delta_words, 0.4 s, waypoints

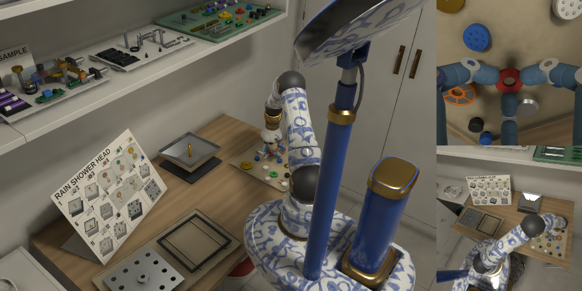R 211 1091 1427, -1 100 0, -98 -1 21, 24, tips 0 -19 132, 17 10 131, -17 10 131. Base. Camera 1118, -1 59 81, 100 2 0

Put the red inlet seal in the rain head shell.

R left 144 up 61 near 14 cw 4 close 14t500505498i494496496m507496497 B500500500
